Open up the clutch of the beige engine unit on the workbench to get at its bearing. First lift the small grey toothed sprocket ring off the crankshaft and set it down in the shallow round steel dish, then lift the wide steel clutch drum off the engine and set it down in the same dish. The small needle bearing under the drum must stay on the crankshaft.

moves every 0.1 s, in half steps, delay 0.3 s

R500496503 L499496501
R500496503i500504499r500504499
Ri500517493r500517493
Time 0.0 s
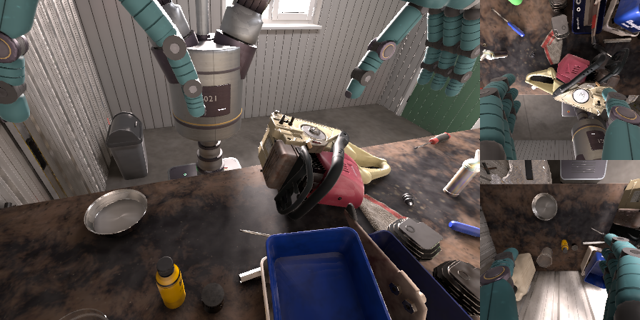C538 R456538330500600501596500529202t500381732i537616735m500616735r463616735e412421429 L593543377500600500404500470201t500620732i537383734m500383734r463383734e562418479

Ri500528487r500528487 L499498504
Ri500537478r500537478
Ri500527482r500527482
Ri500519485r500519485
Ri500510491r500510491
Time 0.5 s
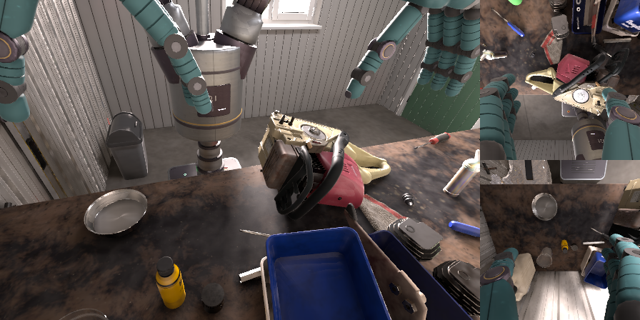C538 R457538330500600501596500529202t500381732i537632729m500616735r463632729e412421429 L593543377500600500404500471201t500620732i537383734m500383734r463383734e562418479

Ri500506495r500506495
Rt500501500
R506498508t500506500m500494500 L509496506
R520500517500502500500t500512500m500489500 L524496510
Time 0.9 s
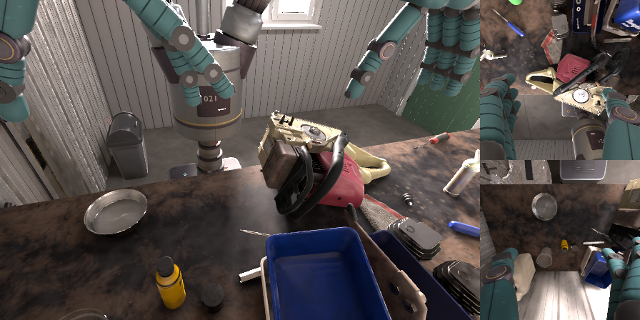C538 R457538330500600501596500529202t500380732i537662708m500616735r463662708e412421429 L593543377500600500404500471201t500620732i537383734m500383734r463383734e562418479

R539502526499504501500t500511500m500489500 L541496515
R554502533497506503500t500510499m500489499 L555498521
R566504542499508504500t500507499m500489499 L568498525
R574506547499510504500t500506500m500489500 L577498527
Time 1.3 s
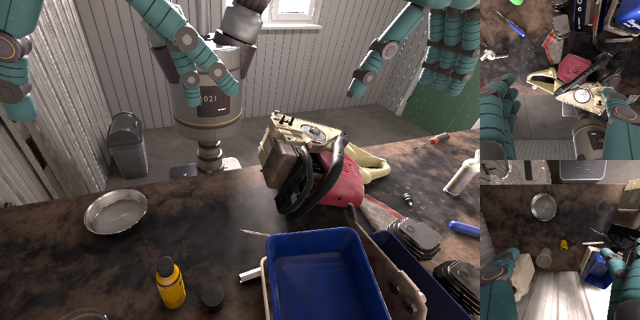C538 R458538332500600501596500529195t500387732i537664706m500610735r463664706e412421430 L595543378501600500404501471201t500620732i537383734m500383734r463383734e563418479

R577508550499510504500t500506500m500488500 L574496525
R578508551499512504500t500507500m500487500 L565496522
R577508550497512503500t500508500m500488500 L551496516
R577508550497512503500t500508500m500488500 L537498514
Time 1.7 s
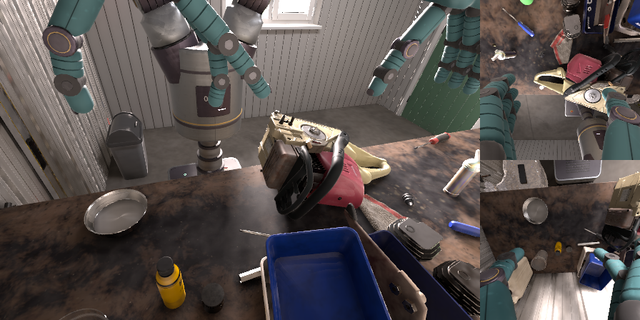C538 R472540339497600499597503523170t500397732i537664706m500595734r463664706e418418432 L609543382500600500404500471201t500620732i537383734m500383734r463383734e567420480

R577508550500514503500t500509500m500488500 L519496510
R578508551500514503500t500509500m500488500
R577508550499514504500t500510500m500488500
R577508550499516504500t500510500m500488500 L496496501
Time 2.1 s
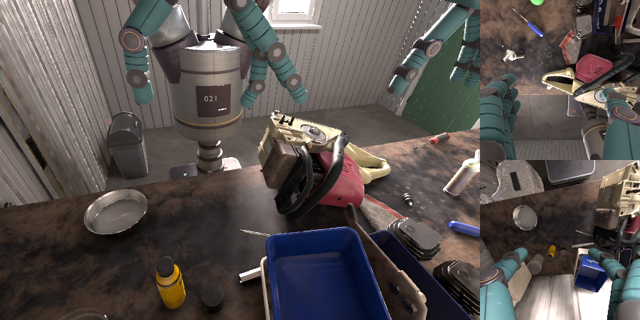C538 R488542350493600497599507513147t500406732i537664706m500580734r463664706e428417435 L621543386499600500404499471201t500620732i537383734m500383734r463383734e571422481

R577508550499516504500t500510500m500488500
R577508550497516503500t500510500m500488500
R577508550496516504500t500510500m500488500
R577508550497516506500t500510500m500488496
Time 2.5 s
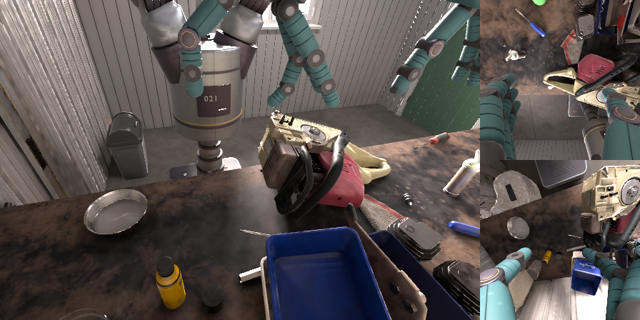C538 R506545360488599497599512500121t500416732i537664706m500566734r463664706e440417436 L622543386500600500404500471201t500620732i537383734m500383734r463383734e571422481

R577508550499514504500t500510500m500488489
R577510550499514504500t500511500m500489483
R576510549497514503500t500511500m500488481
R577510550497514503500t500512500m500491487
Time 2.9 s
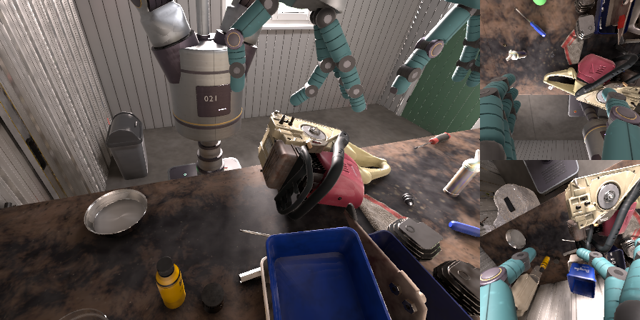C538 R522547370483599496598516487096t500427732i537664706m500551734r463664706e454420438 L622543386500600500404500471201t500620732i537383734m500383734r463383734e571422481

R574514550497514503500t500512500m500497494
R573518551497514503500t500512493m500498498
R571524550497512503500t500513486
R570528549497512503500t500511482
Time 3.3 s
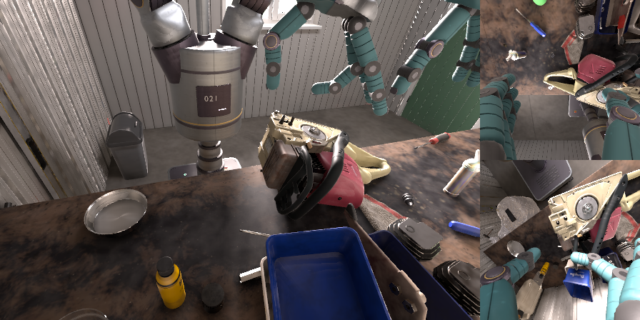C538 R539550380479598497595520475067t500439732i537664706m500535712r463664706e469424441 L622543386500600500404500471201t500620732i537383734m500383734r463383734e571421481

R564540546499510501500t500511481
R556552543499510501500t500509492i500499501m500497499r500499501
R539562535500508500500t500503504i500493506m500491497r500494505
R519566527500502500500t500497503i500499500m500501500r500501499 Lt500507497
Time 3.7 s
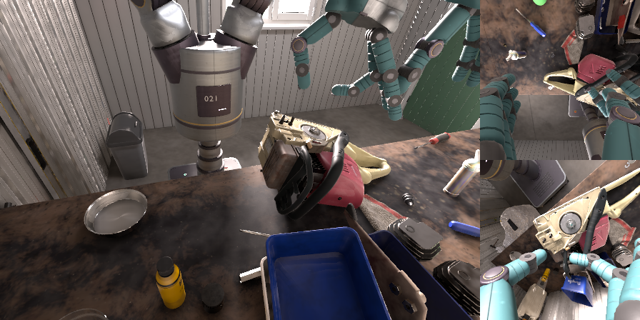C538 R555555391474597497591523465049t500456720i537664706m500533711r463664706e485432445 L622543386500600500404500471201t500620732i537383734m500383734r463383734e571421481

R502556516499498499500t500499496i500501499m500503501 Lt500510496
R493544507t500501494 Lt500511496
R490526502t500502496 Lt500509496
R490518502t500501500i500497503m500494498r500498502 Lt500502499
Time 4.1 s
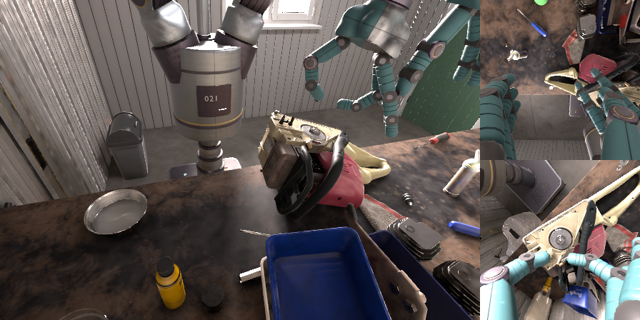C538 R564568397472596499587525456037t500463714i537660710m500528709r463659711e495441446 L623544387501600500404501471201t500613734i537383734m500383734r463383734e571421481

R493510502t500501499i500501500m500501500r500501499 Lt500498501
hold
Ri500501499m500503501 Lt500497501
hold
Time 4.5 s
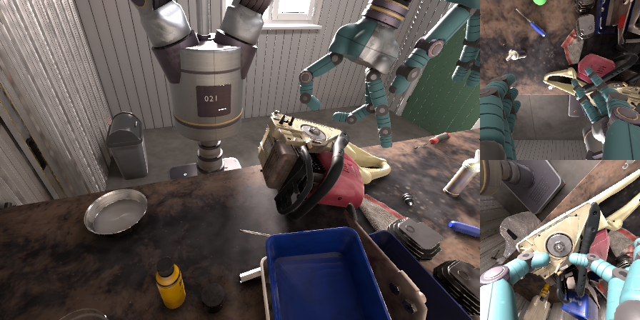C538 R563576398472596498587524458040t500463708i537663707m500532710r463663707e496442445 L622543386500600500404500471201t500623730i537383734m500383734r463383734e571421481

Ri500501499
Ri500503497
R496496501
R494494503 L494492503
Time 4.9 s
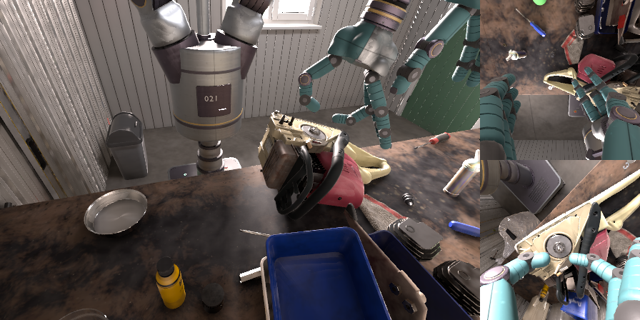C538 R563577398473596498587524458040t500464708i537662709m500533710r463664706e496442445 L622543386500600500404500471201t500619732i537383734m500383734r463383734e571421481

R494492503i500504496
R494494503
hold
hold
hold
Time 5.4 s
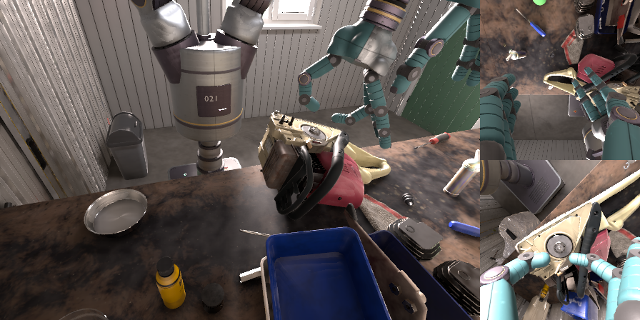C538 R562576398473596498587524458040t500464707i537661709m500533710r463664706e496442445 L621543386500600500404500471201t500619732i537383734m500383734r463383734e571421481

R496498501
R496504501
R494508500
R494508500
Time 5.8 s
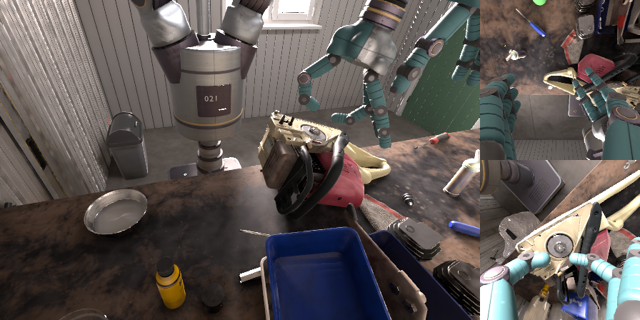C538 R562576398473596498587524458040t500464707i537661710m500533710r463664706e496441445 L621543386500600500404500471201t500619732i537383734m500383734r463383734e571421481

R494506500500500500500
R494506500
R494508500
R494508500
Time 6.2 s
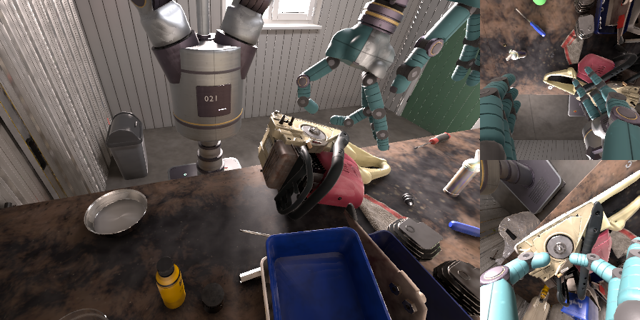C538 R562578398472596498587524458040t500464707i537661710m500533710r463664706e496442445 L621543386500600500404500471201t500619732i537383734m500383734r463383734e571421481

R494508500
R494508500
R493508502
R493508502
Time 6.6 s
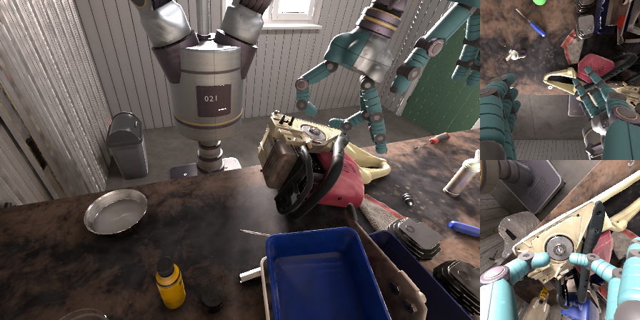C538 R561581398472596498587524458040t500464707i537661710m500533710r463664706e496443444 L621543386500600500404500471201t500619732i537383734m500383734r463383734e571421481

R496508501
R496508501
R494508500
R493506502
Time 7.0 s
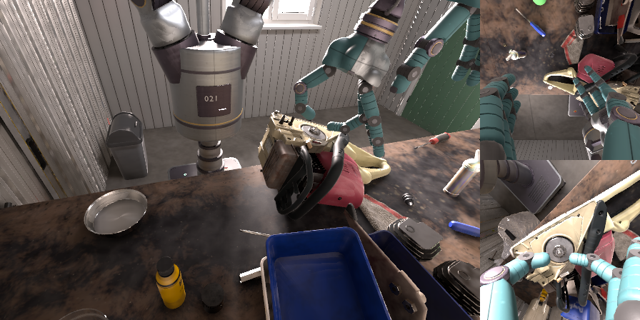C538 R561583397472596498587524458040t500464707i537661710m500533710r463664706e497444444 L621543386500600500404500471201t500619732i537383734m500383734r463383734e571421481

R493506502
R493506502
R493508502
R494508500
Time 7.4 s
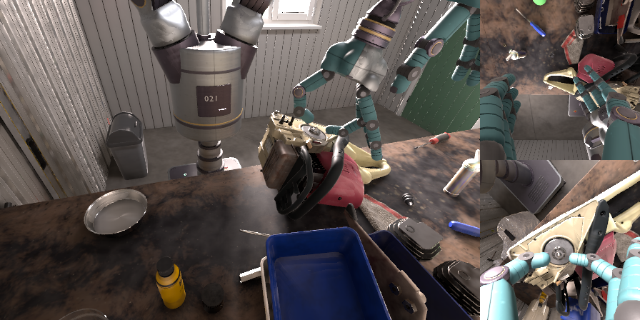C538 R560586397472596498587524458040t500464707i537661710m500533710r463664706e497445443 L621543386500600500404500471201t500619732i537383734m500383734r463383734e571421481

R494506500
R496506501
R494508503
R493508502
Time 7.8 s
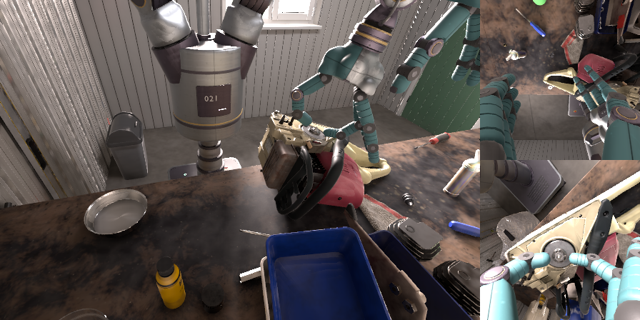C538 R559588397472596498587524458040t500464707i537661710m500533710r463664706e497445443 L621543386500600500404500471201t500619732i537383734m500383734r463383734e571421481

R496494501t500500501
R496494501m500501502
hold
R497498503
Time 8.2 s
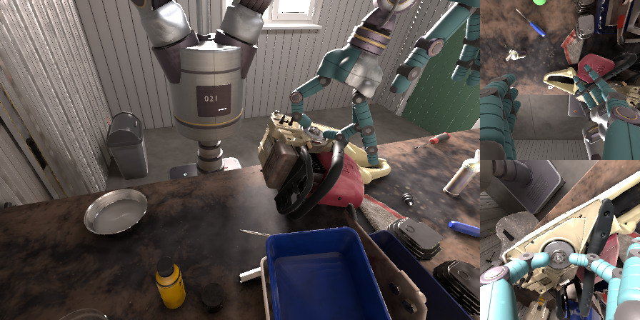C538 R559589397473596498588524458040t500464707i537661710m500532709r463664706e497446442 L621543387500600500404500471201t500619732i537383734m500383734r463383734e571421481

hold
hold
R497494503
R497492503
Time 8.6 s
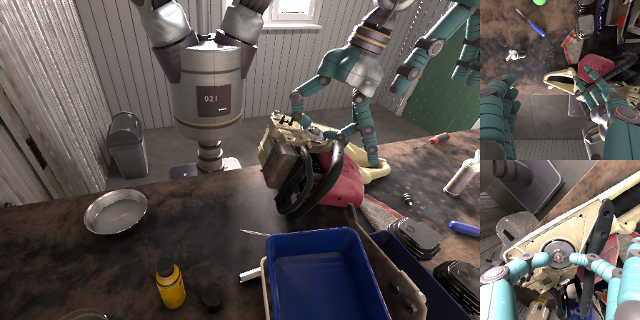C538 R559589397473596498587524458040t500464708i537661710m500533711r463664706e497446442 L621543386500600500404500471201t500619732i537383734m500383734r463383734e571421481

R499492501
hold
hold
hold
R496496501
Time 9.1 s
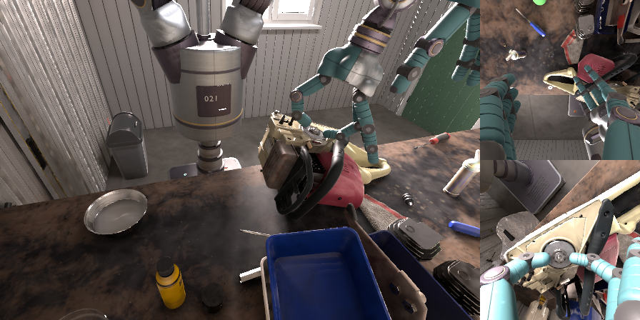C538 R559588397472596498587524458041t500464708i537661710m500533711r463664706e497445443 L621543386500600500404500471201t500619732i537383734m500383734r463383734e571421481

R494494500t500503500i500503497m500496500
Rt500509500m500491500
Rt500512500m500487500
Rt500511500m500494500
Rt500497499m500498499
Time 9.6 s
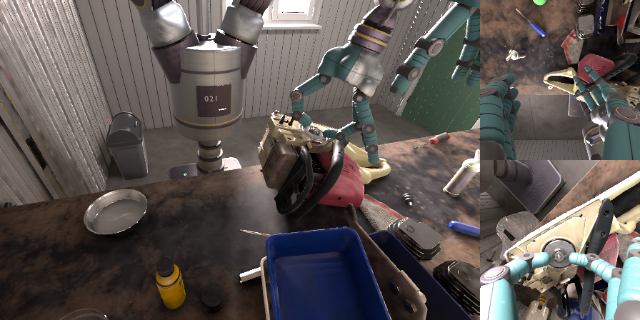C538 R559588397472596498587524458038t500465708i537660710m500531711r463664706e497445443 L621543386500600500404500471201t500619732i537383734m500383734r463383734e571421481

Rt500498497i500503497m500496496r500496503
Rt500499497i500497502m500494496r500490508
Ri500493506r500490508
Rt500503499i500493506m500495499r500490508
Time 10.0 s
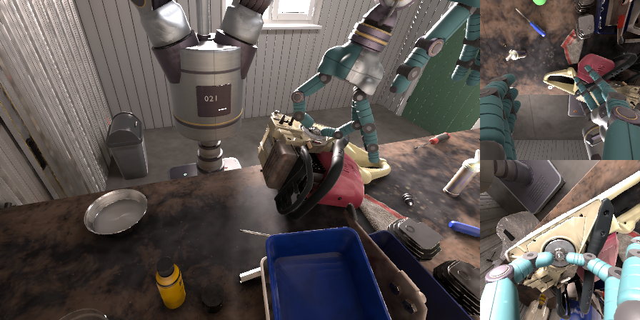C538 R559588397473596498587524458027t500471709i537660711m500526711r463664706e497445443 L621543386500600500404500471201t500619732i537383734m500383734r463383734e571421481

Ri500495503r500490507
Ri500496503r500490507
Ri500496503r500489507
R499494501i500494504r500490506
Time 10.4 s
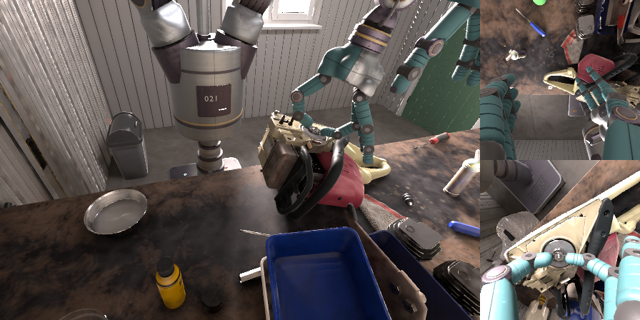C538 R559588397472596498587524458027t500469708i537650718m500524710r463653716e497445443 L621543386500600500404500471201t500619732i537383734m500383734r463383734e571421481

R499488501i500498501r500490506
R501482501r500492505
R503476503i500498501r500493504
R504468504i500495503
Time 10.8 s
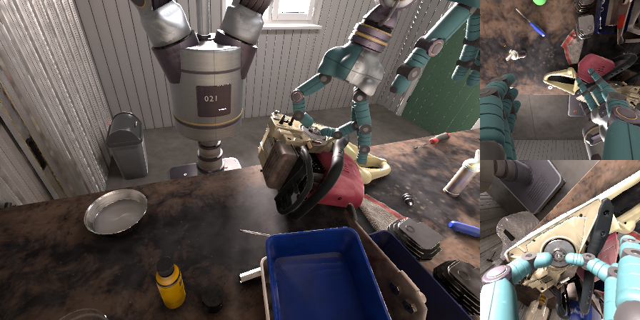C538 R559588397472596498587524458027t500469708i537644723m500524711r463640724e497445443 L621543386500600500404500471201t500619732i537383734m500383734r463383734e571421481

R507458504
R511442503t500502499i500495502
R510426501
R499408496499498496500i500496502
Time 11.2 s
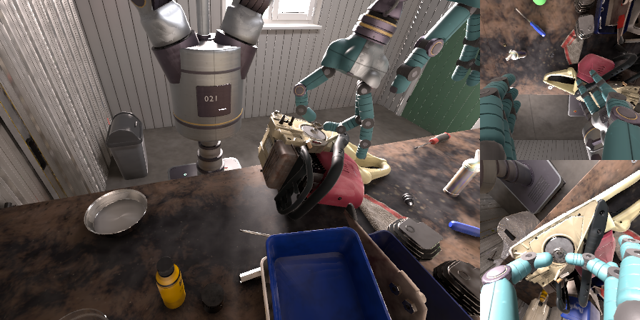C538 R561582397473596498587524458027t500469708i537641724m500524711r463632728e496444443 L621543386500600500404500471201t500619732i537383734m500383734r463383734e571421481

R480402489498498493500i500494503
R447416479498498493500
R420442470501498493500
R402470463501498493500
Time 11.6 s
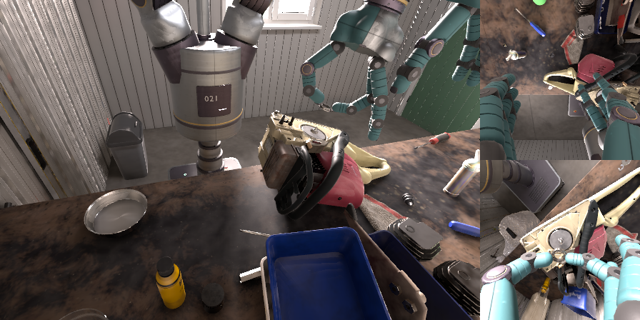C538 R562566396475597497588522459027t500469708i537636726m500524711r463632729e493438446 L622543386500600500404500471201t500619732i537383734m500383734r463383734e571421481

R395486462500498492500
R395494465500498492500
R395494465500500492500
R395494465500500492500
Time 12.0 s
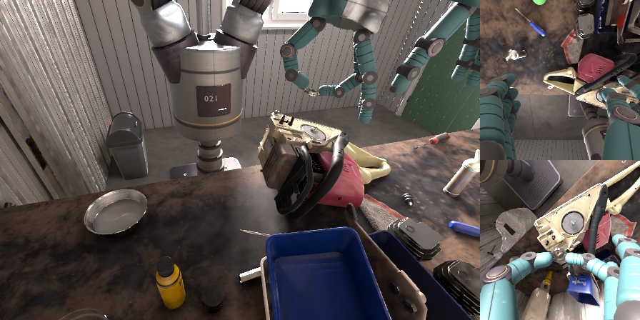C538 R546556390481598496591515460027t500469708i537632729m500524711r463632729e476425446 L621543386500600500404500471201t500619732i537383734m500383734r463383734e571421481

R393494463498498490500
R393496463500498489500
R393496463500498489500
R393496463498498490500
